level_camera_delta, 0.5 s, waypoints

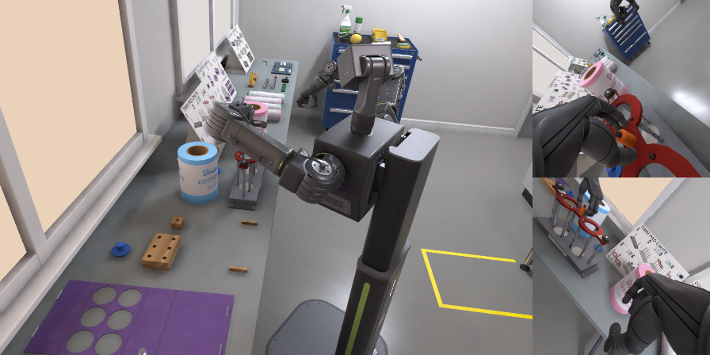R 224 689 1657, 0 100 0, -100 0 -6, 20, tips 14 16 91, 14 61 91, 5 36 62, -9 33 56, -18 33 50. L -27 735 1375, 1 100 1, -11 1 -99, 31, tips 13 -17 105, 20 -61 105, 6 -61 105, -8 -34 54, -18 -33 48. Base. Camera 1735, 3 55 84, 100 -5 0

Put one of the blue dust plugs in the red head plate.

R500500500500500500501t500499500i500500500m500500499r500501499l500500500 L500482499500500500504t500503500i500497500m500497500r500500501l500500501 B500500500
